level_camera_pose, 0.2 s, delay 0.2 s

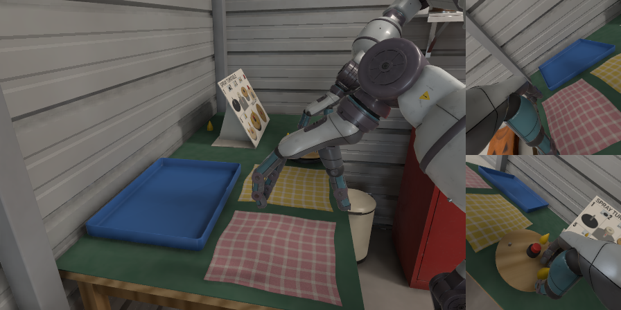R 308 404 1134, 0 100 0, -100 0 2, 37, tips 21 31 153, 30 91 154, 6 86 154. L 118 294 493, 0 100 -1, 97 0 -23, 119, tips 22 14 152, 30 -130 154, 6 -130 154. Base. Camera 1290, -1 38 92, 100 3 0
R577601533500600500400500502037t500500500i500500500m500500500 L529573373500600499597500477119t500500500i500500500m500500500 B500500500

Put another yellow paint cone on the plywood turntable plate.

R577601533500600500400500502022t501509498i500492499m500496499 L529573373500600499597500477109i497500500m500537490
